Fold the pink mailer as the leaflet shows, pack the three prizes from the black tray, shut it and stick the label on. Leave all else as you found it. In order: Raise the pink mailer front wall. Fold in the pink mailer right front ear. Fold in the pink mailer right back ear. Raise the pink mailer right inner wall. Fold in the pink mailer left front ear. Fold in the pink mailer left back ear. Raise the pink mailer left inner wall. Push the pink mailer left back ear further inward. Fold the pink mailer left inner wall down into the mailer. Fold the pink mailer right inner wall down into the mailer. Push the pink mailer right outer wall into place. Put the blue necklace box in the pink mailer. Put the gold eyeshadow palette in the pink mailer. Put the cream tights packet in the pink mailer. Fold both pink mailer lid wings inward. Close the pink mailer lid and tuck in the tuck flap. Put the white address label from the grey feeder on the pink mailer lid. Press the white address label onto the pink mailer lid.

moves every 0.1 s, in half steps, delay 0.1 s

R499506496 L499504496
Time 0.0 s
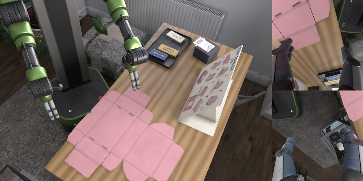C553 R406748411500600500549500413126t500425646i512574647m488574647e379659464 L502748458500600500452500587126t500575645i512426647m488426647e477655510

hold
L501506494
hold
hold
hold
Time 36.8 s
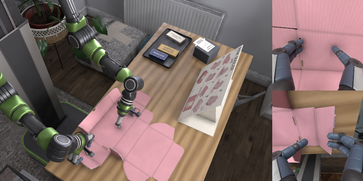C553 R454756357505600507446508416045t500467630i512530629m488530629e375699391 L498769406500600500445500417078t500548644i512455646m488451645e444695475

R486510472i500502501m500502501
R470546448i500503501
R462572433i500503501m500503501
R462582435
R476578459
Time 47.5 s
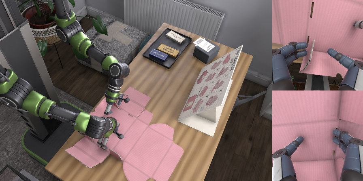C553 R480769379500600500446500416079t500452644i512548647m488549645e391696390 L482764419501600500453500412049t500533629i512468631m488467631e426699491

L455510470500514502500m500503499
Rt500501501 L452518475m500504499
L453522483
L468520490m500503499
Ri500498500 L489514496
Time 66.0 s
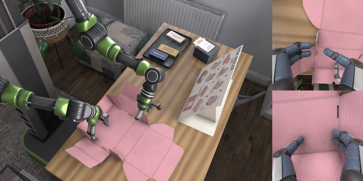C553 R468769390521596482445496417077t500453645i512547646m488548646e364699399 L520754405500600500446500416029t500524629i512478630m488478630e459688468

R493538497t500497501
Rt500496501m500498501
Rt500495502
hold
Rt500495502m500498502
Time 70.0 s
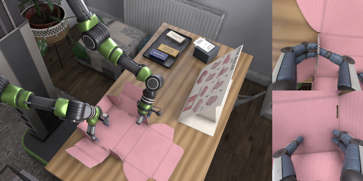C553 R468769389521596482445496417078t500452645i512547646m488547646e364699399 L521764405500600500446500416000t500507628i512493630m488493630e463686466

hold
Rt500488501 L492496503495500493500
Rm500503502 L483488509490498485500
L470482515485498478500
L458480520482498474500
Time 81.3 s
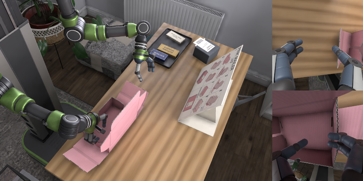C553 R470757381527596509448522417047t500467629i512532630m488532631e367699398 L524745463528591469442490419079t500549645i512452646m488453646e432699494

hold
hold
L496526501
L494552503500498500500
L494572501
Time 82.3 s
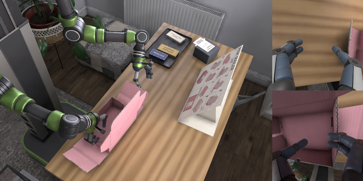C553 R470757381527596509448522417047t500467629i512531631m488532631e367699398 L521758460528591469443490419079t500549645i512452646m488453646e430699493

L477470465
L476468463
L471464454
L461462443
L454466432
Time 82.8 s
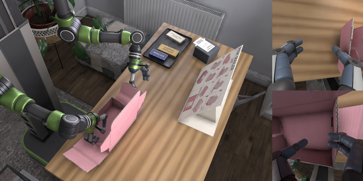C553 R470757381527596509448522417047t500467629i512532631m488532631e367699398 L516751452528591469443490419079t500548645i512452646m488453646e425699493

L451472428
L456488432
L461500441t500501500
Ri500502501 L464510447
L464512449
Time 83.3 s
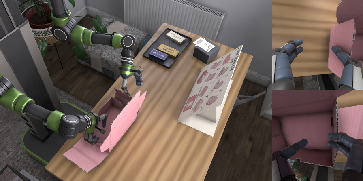C553 R469757381527596509448522417047t500467629i512532631m488531631e367699398 L506746437528591469443490419078t500548645i512452646m488453646e419699495

L464514449
L466512448t500502500
Ri500501501 L469514452502500498500
L470516458504500497500t500505500
L475526467506498497500
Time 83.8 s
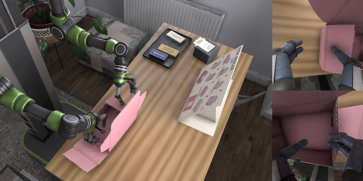C553 R470757381527596509448522417047t500467629i512532631m488532631e368699398 L499748426529591469443491418076t500546645i512452646m488453646e417699496

L480532477507496495500t500505500
L488538484509496493500
L491540491511494492500
L496544501
L501542506
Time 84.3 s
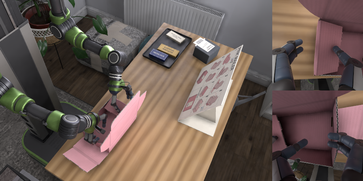C553 R469757381527596509448522417047t500467629i512532631m488531631e367699398 L496754421533591476445498417082t500551645i512452646m488453646e416699498

L503532508t500499500
hold
Rm500502500 Lt500498500
hold
Lt500498500
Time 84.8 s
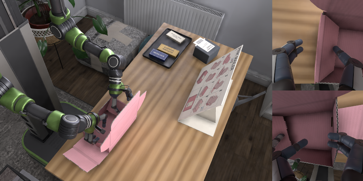C553 R469757381527596509448522417047t500467629i512532631m488531631e367699398 L496760422534591477446499416081t500551645i512452646m488453646e416699498

Ri500500501 Lt500498500
Lt500499501i500505499m500505499
Rm500502501 L500506500502500498500i500512488m500512488
Ri500501500 L502508500499500496500i500513487m500513487
L502510502i500512487m500512487
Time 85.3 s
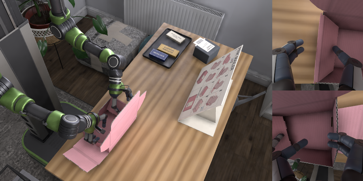C553 R469757381527596509448523417047t500467629i512531631m488532630e367699398 L496760422534591477446499416075t500550646i512458644m488458644e416699498

L504508501497500496500t500501500i500511493m500510493
Rm500503502 L504508501i500511497m500510497
L504510499499500496500t500495500i500499501m500499501
Ri500501501 L504510499499500496500t500494500
L504508499499502496500t500489499i500499498m500499498
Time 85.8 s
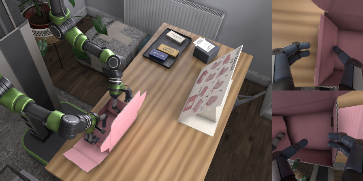C553 R469757381527596509448523417047t500467629i512532630m488532631e368699398 L497761422536590476446499416060t500551646i512474631m488474631e416699498

L504508501497500496500m500502497
L504508501497500496500
L504508501497500496500t500493499i500503499m500503499
L504508501t500494500i500502500
L504508501499500496500
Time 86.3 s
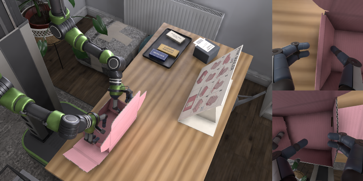C553 R469757381527596509448523417047t500467629i512532631m488532631e368699398 L498763422538589474445499416053t500544645i512473630m488473630e416699498

L504508501497500496500t500495499i500501500
L504508501497500496500i500501500m500501500
L504508499497500496500i500501500
L504508499499500496500t500497499i500501500m500501500
Rm500502501 L504508501499500496500i500501500m500501500
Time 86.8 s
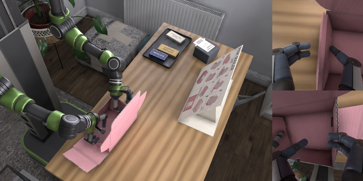C553 R469757381527596509448523417047t500467629i512532631m488532631e368699398 L498764422540588473445499417048t500540644i512475630m488475629e415699498

L504506501t500496498i500501500m500501500
Lt500496498i500502500m500502500
Lt500495498i500502500m500502500
Lt500494498i500503500m500503500
Ri500500501 Lt500493497i500503499m500503499
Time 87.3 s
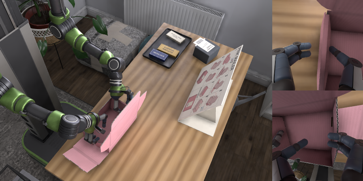C553 R469757381527596509448523417047t500467629i512532631m488532631e368699398 L499765422541587472444500417044t500538642i512477629m488477629e415699498

Rm500503500 Lt500493497i500503499m500503499
Lt500493496i500503499m500503499
Lt500493496i500503499m500503499
Lt500493496i500503499m500503499
Ri500501501m500501501 Lt500493496i500504500m500504500
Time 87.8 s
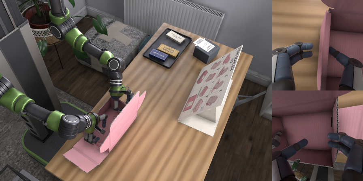C553 R469757381527596509448523417047t500467629i512531631m488533630e367699398 L499765422541587473445500417035t500533638i512481628m488481628e415699498

Lt500493496i500504500m500504500
Lt500492495
Ri500502501 Lt500492494i500504499m500504499
Lt500492494i500504499m500504499
Lt500493494i500504499m500504499
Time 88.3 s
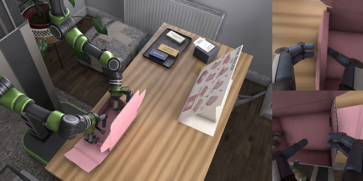C553 R470758381527596509448523417046t500467629i512532631m488530630e368699398 L499765422541587473445500417023t500527632i512487628m488487628e415699498

Rm500504501 Lt500488491i500510498m500510498
Lt500489492i500510498m500510498
Lt500490494
Ri500500499m500504502 Lt500490495i500508498m500508498
Ri500499499m500504502 Lt500489495i500507498m500508498
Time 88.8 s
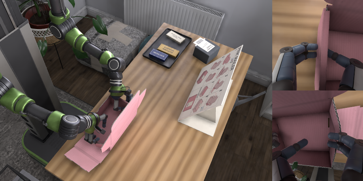C553 R470758381527596510448523417048t500467629i512533631m488531630e368699398 L500765422542587473445500417011t500521627i512494627m488493627e415699498

Li500508497m500508497
Lt500489494i500508497m500509497
Rm500502501 Lt500489494i500508497m500509497
Lt500489494i500509496m500510496
Ri500499500m500501501 Lt500488494i500510495m500510495
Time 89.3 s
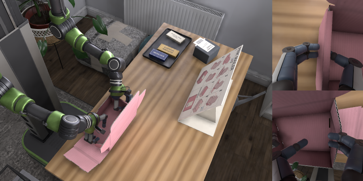C553 R469758381527596510448523418048t500467629i512532631m488533631e368699398 L499765422542587473445501417005t500519627i512497628m488496628e415699498

Lt500487493m500511494
Rm500500501 Lt500486493i500510494
hold
Rm500499500 L498502498498500500500
hold
hold
Rm500499500 L498500500t500487493i500511493m500512493
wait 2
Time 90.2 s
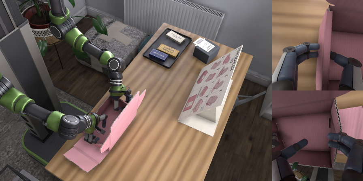C553 R469758381527596509448523418048t500467629i512532630m488533631e367699398 L499765422542587473445500417005t500518628i512497629m488496629e415699498

Rm500499500
hold
Rm500498500 Li500511492m500512492
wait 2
L498506500
L498512500
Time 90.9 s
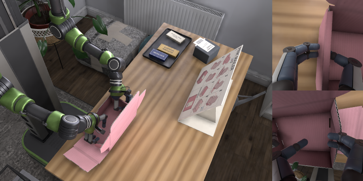C553 R469758381527596509448523418047t500467629i512532630m488531631e367699398 L499765422542587473445500417005t500519628i512497629m488496629e415699498

L498516500
L498518498t500488494i500512492m500512491
Ri500500501 L498520498
Rm500501501 L498520498
L498518498
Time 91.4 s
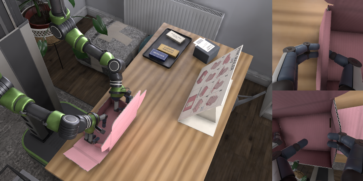C553 R469758381527596509448523418046t500467629i512531630m488530630e367699398 L499768422542587473445500417005t500518628i512497629m488497629e416699498

L498516498
hold
hold
Rm500502500
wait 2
R498496500500500500500t500505500i500495500m500495500 L498512498505500505500
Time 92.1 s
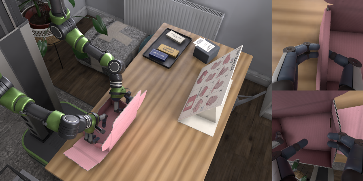C553 R469758381527596509448523417047t500467629i512532631m488531631e368699398 L499769422542586472445500417004t500518628i512497628m488497628e416699497

R500480500m500495500 L498512498510500513500t500489495i500512491m500512491
R500456500t500505500i500495500 L498512498513500518500
R503442508500502498500t500503499i500498499 L496510501513500520500
R512452541499504494500t500507497i500495498m500495498 L496510501513500520500
R524474579498506488500t500502499i500498499m500498499 L496510501513500520500
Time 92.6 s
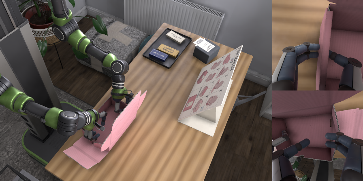C553 R470750382528596509448523418036t500473629i512526630m488526630e367699398 L499769422533592478445499416004t500518628i512497627m488497628e420699495

R532490607497508482500t500499501i500500501m500500501 L496508503513500520500
R535496616497512476500i500501501m500501501 L496508503515500520500
R535496618498512470500m500501501 L496508503515500520500t500489496i500512493m500513490
R535498618499512468500 L496508501515500520500
R535498618501510467500 L496506501513500520500
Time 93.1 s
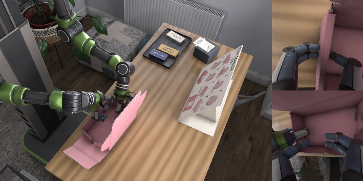C553 R479747408545589503446530421034t500473629i512525631m488525631e358699399 L499769422518598488445500416005t500519628i512497626m488498628e428699490

R535498618504510469500 L496506501513500520500
R535498618506508473500
R534496610505506479500
R521498578504502487500 Li500511494m500512489
R510500541 L498506502502500502500
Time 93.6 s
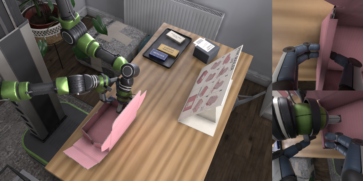C553 R486746430559581502447540425035t500473629i512525631m488525631e360699397 L499769422510599493445500416005t500519629i512498626m488498628e432699487

hold
hold
hold
R500514498
R498524498
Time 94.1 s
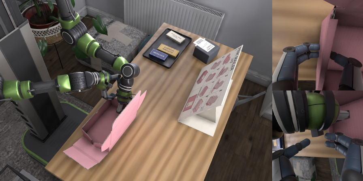C553 R487746433560580503448542426035t500473629i512525631m488525631e362699397 L499769422510599494446500416005t500519629i512498626m488498628e432699487

R498530498 Lm500513488
R498528500
R500526500
R500524500
R498528500
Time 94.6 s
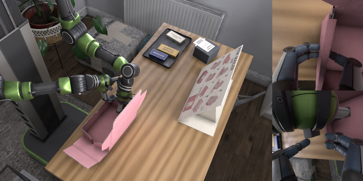C553 R487751433561580502448542426033t500473629i512525631m488521627e362699397 L499769423510599494446500416004t500519629i512498627m488498628e432699487

R498528500m500505504
R496528503m500508506
R496526503m500511507 Li500510495m500513487
Rm500515510
Rm500517511
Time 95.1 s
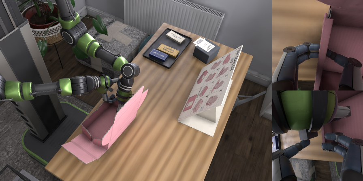C553 R488753433560580502448542426030t500473629i512525631m488516623e363699397 L499769423509599494445500416004t500519629i512498627m488498628e432699487

Rm500520512
R497522505500500498500m500522513
Rm500524513
Rm500527513
Rm500529514
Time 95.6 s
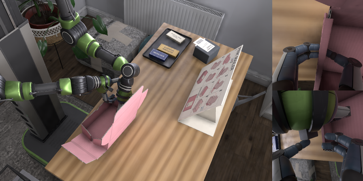C553 R488752433560580502448542426030t500473629i512525631m488516624e363699397 L499769423509599493445500416004t500519629i512498627m488498628e432699487

Rm500529513
Rm500530512
Rm500531512
Rm500531512
Rm500531511
